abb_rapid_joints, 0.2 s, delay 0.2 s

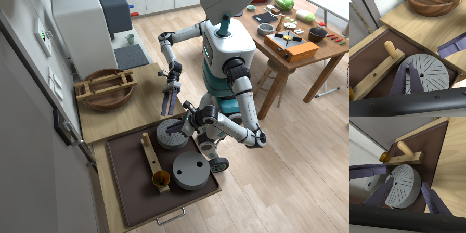R joints 76 4 -89 103 -139 43 98, 406 262 72, 29 80 -52, 38 -59 -71, 78. L joints -16 53 46 128 -97 87 -12, 408 391 98, 62 -31 -72, -45 -90 0, 10. Torso joints 345. Base. Camera 460 989 938, -8 -63 -78, -99 14 0
T_ROB_R: MoveAbsJ [75.7,4.4,-88.5,102.6,-138.7,43.4,97.8], vmax, fine, tool0;
T_ROB_R: g_MoveTo 77.9;
T_ROB_L: MoveAbsJ [-16.2,52.7,46.3,128.1,-97.4,87.0,-12.0], vmax, fine, tool0;
T_ROB_L: g_MoveTo 9.9;
Set_torso [344.9];
Set_base [0.0,0.0,0.0];

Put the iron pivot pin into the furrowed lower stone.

T_ROB_R: MoveAbsJ [75.7,4.4,-88.5,102.6,-138.8,43.5,97.8], vmax, fine, tool0;
T_ROB_L: MoveAbsJ [-18.0,49.8,46.0,132.5,-95.5,87.8,-14.5], vmax, fine, tool0;
T_ROB_L: g_MoveTo 0.4;
